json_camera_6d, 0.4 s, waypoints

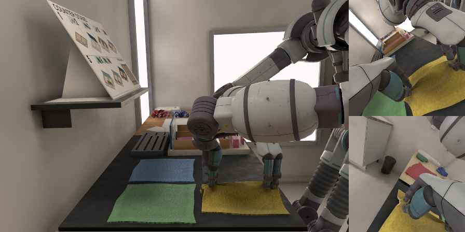R 293 204 855, 4 99 17, -7 17 -98, 2, tips 22 48 151, 29 70 154, 6 69 153. L 115 198 861, 3 98 19, -8 19 -98, 0, tips 22 -46 154, 30 -64 155, 6 -62 154. Base. Camera 434, -4 -98 -18
{"right": {"position": [0.293, 0.204, 0.855], "rotation": [0.997, -0.023, -0.076, -0.071, 0.171, -0.983], "gripper": 0.002, "thumb": [0.022, 0.048, 0.151], "index": [0.029, 0.070, 0.154], "middle": [0.006, 0.069, 0.153]}, "left": {"position": [0.115, 0.198, 0.861], "rotation": [0.997, -0.016, -0.080, -0.076, 0.188, -0.979], "gripper": 0.000, "thumb": [0.022, -0.046, 0.154], "index": [0.030, -0.064, 0.155], "middle": [0.006, -0.062, 0.154]}, "base": [0.000, 0.000, 0.000]}

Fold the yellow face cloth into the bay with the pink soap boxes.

{"right": {"position": [0.294, 0.191, 0.853], "rotation": [0.997, -0.024, -0.076, -0.071, 0.172, -0.983], "gripper": 0.000, "thumb": [0.023, 0.059, 0.148], "index": [0.029, 0.061, 0.150], "middle": [0.006, 0.066, 0.152]}, "left": {"position": [0.115, 0.195, 0.860], "rotation": [0.997, -0.016, -0.080, -0.076, 0.188, -0.979], "gripper": 0.000, "thumb": [0.024, -0.065, 0.147], "index": [0.029, -0.051, 0.150], "middle": [0.007, -0.058, 0.152]}, "base": [0.000, 0.000, 0.000]}
